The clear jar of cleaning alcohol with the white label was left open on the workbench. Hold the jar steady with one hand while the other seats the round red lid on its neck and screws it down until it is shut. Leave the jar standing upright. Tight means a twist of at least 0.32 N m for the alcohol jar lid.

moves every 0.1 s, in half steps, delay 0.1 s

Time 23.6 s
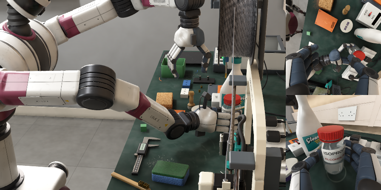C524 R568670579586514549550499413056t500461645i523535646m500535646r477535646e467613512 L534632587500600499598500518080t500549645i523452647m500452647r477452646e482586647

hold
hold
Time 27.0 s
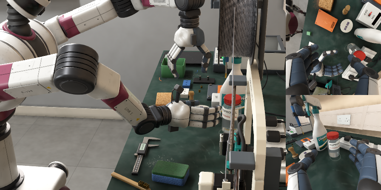C524 R545658566586514549550499413087t500447645i523552647m500552647r477552647e459594494 L534632587500600499598500518080t500549645i523452647m500452647r477452646e482586646

done
